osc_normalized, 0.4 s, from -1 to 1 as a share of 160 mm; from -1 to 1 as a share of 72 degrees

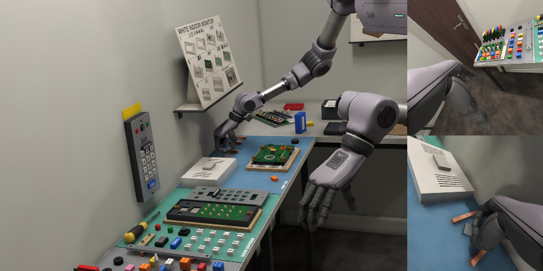R 411 -561 22, 0 1 -100, 99 -16 0, 0, tips 15 40 109, 21 51 110, 5 43 74, -11 40 66, -27 38 59. L 593 425 223, 0 0 -100, -100 0 0, 96, tips 15 12 123, 26 -105 124, 5 -106 125, -16 -106 122, -40 -102 103. Base. Camera 1113 1197 706, -31 -90 -30, -93 36 -11

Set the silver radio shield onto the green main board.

[0.003, -0.005, -0.010, -0.002, 0.002, 0.003, 1.00, 0.005, -0.005, -0.008, 0.003, -0.021, -0.011, 0.000, 0.000, -0.012, 0.000, 0.000, -0.016, 0.000, 0.000, -0.013, 0.000, 0.000, 0.000, 0.000, 0.000, 0.000, -1.00, 0.000, 0.000, 0.000, 0.000, 0.000, 0.000, 0.000, 0.000, 0.000, 0.000, 0.000, 0.000, 0.000, 0.000, 0.000, 0.000, 0.000, 0.000]
